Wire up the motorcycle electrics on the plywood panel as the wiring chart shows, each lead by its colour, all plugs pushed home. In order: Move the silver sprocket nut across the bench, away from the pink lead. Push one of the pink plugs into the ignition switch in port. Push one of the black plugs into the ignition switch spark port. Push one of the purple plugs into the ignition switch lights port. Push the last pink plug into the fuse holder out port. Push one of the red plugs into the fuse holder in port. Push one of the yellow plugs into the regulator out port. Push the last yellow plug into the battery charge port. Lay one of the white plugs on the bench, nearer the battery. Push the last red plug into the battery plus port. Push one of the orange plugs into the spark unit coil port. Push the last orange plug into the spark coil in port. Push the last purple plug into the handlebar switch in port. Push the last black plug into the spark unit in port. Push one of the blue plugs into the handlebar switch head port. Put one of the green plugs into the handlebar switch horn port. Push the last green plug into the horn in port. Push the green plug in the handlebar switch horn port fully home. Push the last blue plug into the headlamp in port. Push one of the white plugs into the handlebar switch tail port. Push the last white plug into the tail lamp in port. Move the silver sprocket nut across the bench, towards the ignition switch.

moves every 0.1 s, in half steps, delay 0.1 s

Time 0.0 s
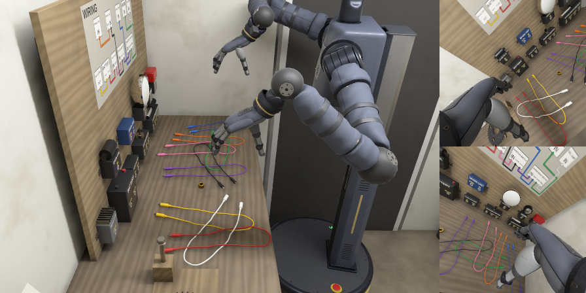C531 R515612568500600500402500520096t515488623i521606624m504606625r487607622l472604602e546563644 L517624447500600500598500479096t515512623i521394624m504394625r487393622l472396602e601625430

hold
Lm500502500
Li498500500m500519499r500511501l500502501
Li496500500m500544485r500542494l502524507
Li495500500m502554462r502563467l506554496
Lm502539457r503548448l507560467
Li498500500m502515471l504536455
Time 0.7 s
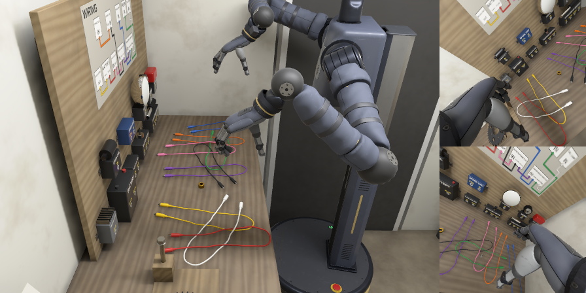C531 R515612568500600500402500520096t515488623i521606624m504606625r487607622l472604602e546563644 L517624447500600500598500479075t515512623i516395624m505449597r489452600l476441604e601625430

Ll501509467
Lm500501494l500499488
Lm500500496r500500495l501499495
Rm500498500 Lm500500497l501499497
Ri498500500m500481499r500489501l500498501 Lr500500498
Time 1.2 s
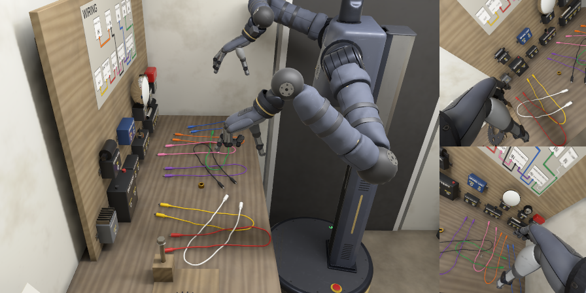C531 R515612568500600500402500520096t515488623i521606624m504606625r487607622l472604602e546563644 L517624447500600500598500479072t515512623i515394624m506456575r490460568l479461561e601625430

Ri496500500m500456485r500458494l502476507 Lr500500499l500500499
Ri495500500m502446462r502437467l506446496
Rm502461457r503452448l507440467
Ri498500500m502485471l504464455
Rm501496488l501491467
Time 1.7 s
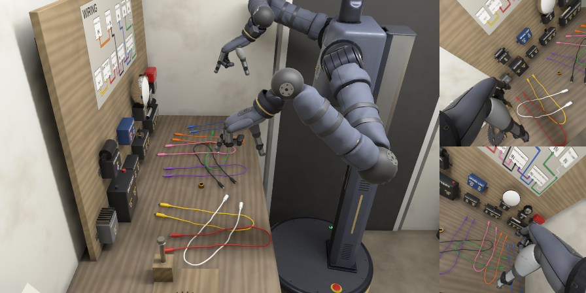C531 R515612568500600500402500520072t515488623i516604624m506545584r490540579l478540584e546563644 L517624447500600500598500479072t515512623i515394624m506456574r490460566l479461560e601625430

Rm500499494l500501488
Rt500501500i500499500m500500496r500501495l501501494 Lt500499500i500501500
Rt500509501i500491501 L500504511503504499500t500491502i500509502
Rt500514501i500488501r500500497 L497512527508510497500t500487501i500512501
Rt500514499i500485495 L492522551512516497500t500486499i500515496
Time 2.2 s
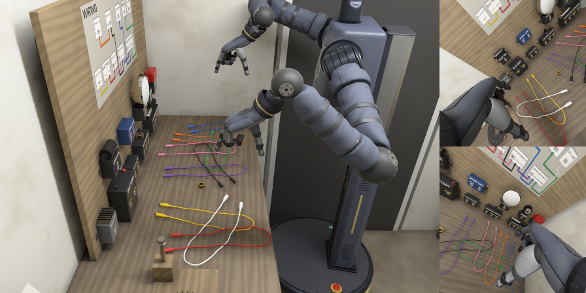C531 R515612568500600500402500520062t515494624i515599625m506544575r490540566l479539560e546563644 L517624448500600502597500477063t515507624i515401625m506456574r490460566l479461560e600625430

Rt500512493i500486489 L488534576512518497500t500489494i500512491
Rt500513485i500487484 L487542593512518497500t500489488i501513483
Rt501510485i501490488 L487544597512518497500t501489484i501511487
Rt501511489i501490494 L487544597512516497500t501488488i501510493
Rt501511496i501491499 L485544596511516496500t501488494i501510499e473484492
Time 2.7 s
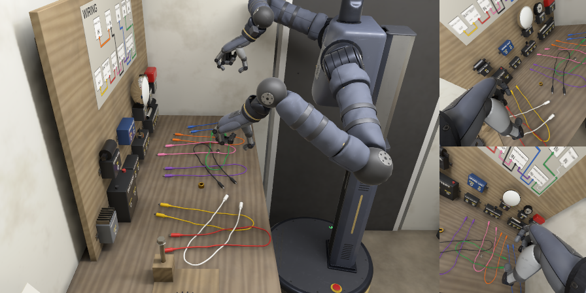C531 R515612568500600500402500520029t516515609i516576608m506544575r490540566l479539559e546563644 L513635471505599513592500461030t516485610i516424608m506456574r490460566l479461560e597625430

Rt501510499i501495500 L485544596511516496500t501491498i501505500
Rt501508500i501495500 L485546596511514496500t501492500i501505500
Rt499497499i500497499m500500499 L485544596511512496500t499502500i500503499
Rt500503497i501490496m500500497r500501498l500501498 L487544597511514496500t500497498i501509496m500500497r500499498l500499498
Rt500500499i500498500m500499500r499500500l500501500 L486546595511514496500t500499500i500502500m500500499r500499500l500499500e435492508
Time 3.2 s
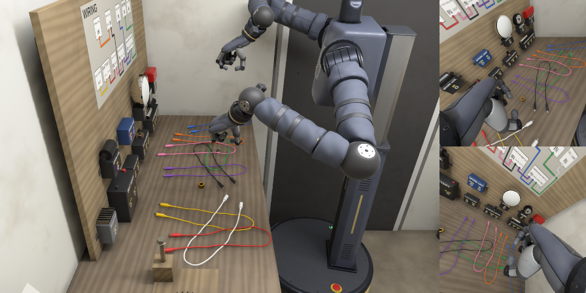C531 R515612568500600500402500520015t517525606i517566607m506544574r490540566l479539559e546563644 L509647498513597520586500448015t517475607i517434607m506456574r490460566l479461560e583617428

Rt501502501m500500501r500500501l500500501 L486546590509512495500t501497500m500500501r500500501e437532529
Rt500500501i500500501r500500501 L485546592509512495500t500499500i500501501r500500501l500501501e442568551
Rt500507498i501493497m500501498r500500498l500500498 L483548596511512496500t501492497i502509497m500500498r500500498l500500498
Rt500501500i500501500m500500501r500500499l501500500 L485548596509514495500t500499500i500499500m500500501r499500500l500501500
Rt500500501m500500501r500500501l500500501 L487550597509514495500m500500501r500500501
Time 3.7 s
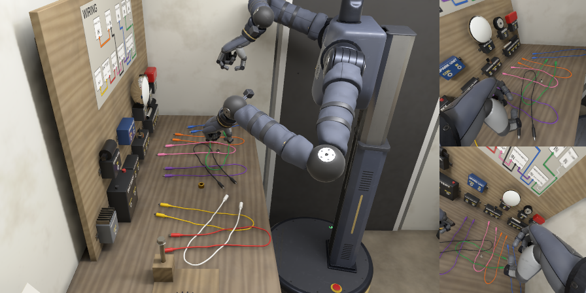C531 R515612568500600501402500520006t517531605i518560606m506544573r490540565l479539558e546563644 L505660524521594526578500438005t518468605i519441606m506457573r490460565l478461559e567633442

Rr500500501 L486550595510514493500
L487552593508514493500
L487554593508514493500
L488558591510516493500
L488556580510516493500
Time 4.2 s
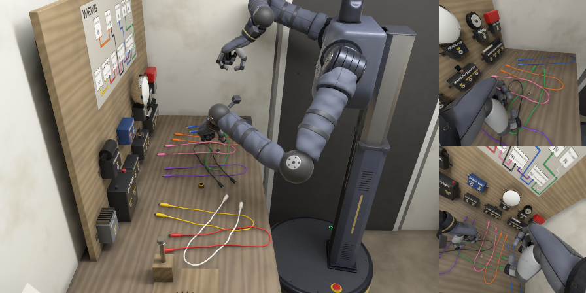C531 R515612568500600500402500520010t517529607i518565607m506543574r490540566l478539560e546563644 L502674550532590530568499427010t517471606i518435607m506457574r490460566l478462560e556647464

L491552564508514493500
L494544543505512494500
L497534525504508495500
L497522512503506497500
hold
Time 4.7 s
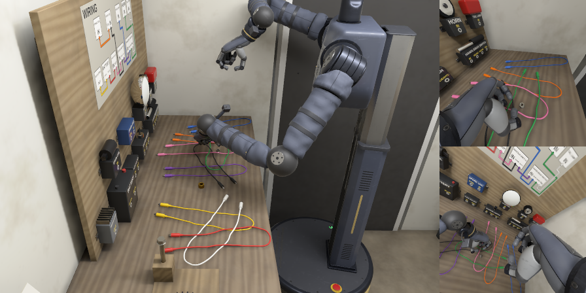C531 R515612568500600500402500520010t517529607i518565607m506543574r490540566l478539560e546563644 L500687563542586530559500419010t517471606i518435607m506457574r490460566l478462560e552651476

hold
hold
hold
hold
L510504513495500506500t500503500i500497500
L519510526490500513500
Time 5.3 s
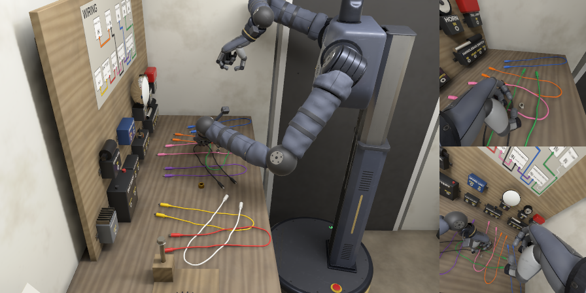C531 R515612568500600500402500520010t517529607i518565607m506543574r490540566l478539560e546563644 L500687564541586530559500419010t517471606i518435607m506457574r490460566l478462560e552651476

L522524530487500518500
L517536525486500522500
L509538515488500517500
L503534503i499500500
L500528500
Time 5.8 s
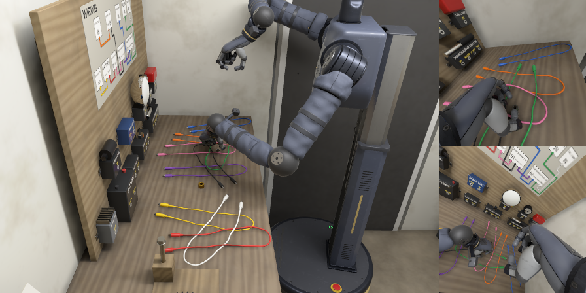C531 R515612568500600500402500520010t517529607i518565607m506543574r490540566l478539560e546563644 L503695569528594519558500419015t517474606i518432607m506457574r490460566l478462560e554653479

L500520500
L500514500
L500510500
hold
hold
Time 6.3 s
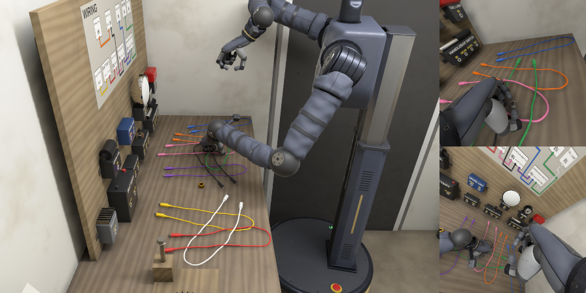C531 R515612568500600500402500520010t517529607i518565607m506543574r490540566l478539560e546563644 L503700569528594520559500419015t517474606i517432607m506457574r490460566l478462560e555654479

Lt500496500i500504500
Lt500495500i501505500
Li501505500
Lt500497500i501505500
Li500505500
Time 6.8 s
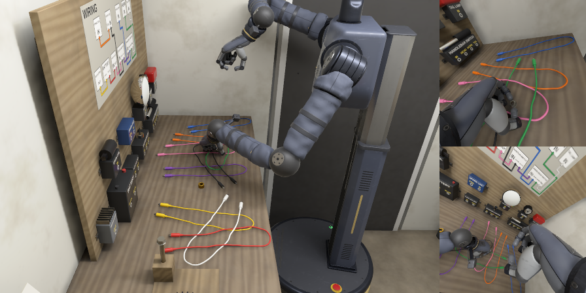C531 R515612568500600500402500520010t517529607i518565607m506543574r490540566l478539560e546563644 L503700569528594519558500419008t518470606i518437608m506457574r490460566l478462560e555654479

Lt500498500i500505500
Lt499497500i500505500
Lt500496500i501505500
Lt499499500i500501500
Lt500496498i501504497m500500499r500500499l501499499
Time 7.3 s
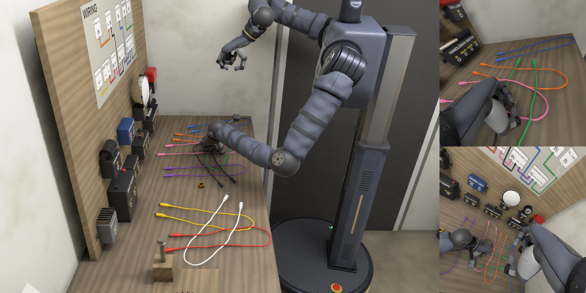C531 R515612568500600500402500520010t517529607i518565607m506543574r490540566l478539560e546563644 L503700569528594520559500419004t518468607i518442609m506457574r490460566l478462560e555654479

Lt500493497i501507496m500500497r500500497l501500497
Lt500493497l501500497
Lm500500497r500500497l501500497
Lm500500497r500500497l501500497
Lm500500497r500500497
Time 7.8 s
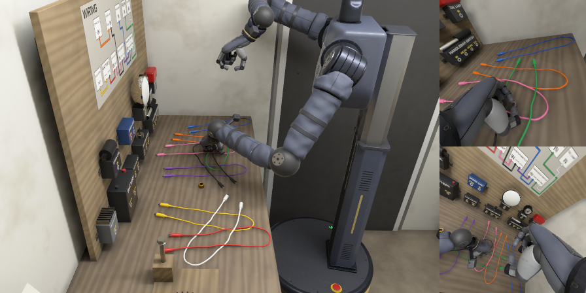C531 R515612568500600500402500520010t517529607i518565607m506543574r490540566l478539560e546563644 L503700569528594520559500419004t518468607i518442609m506457571r490460563l479461556e555654479

Lm500500497r500500497l500500498
hold
Lm500500497r499499497l500499498
hold
L502494501m500500497
L502488501m500499498r500499499l500499499
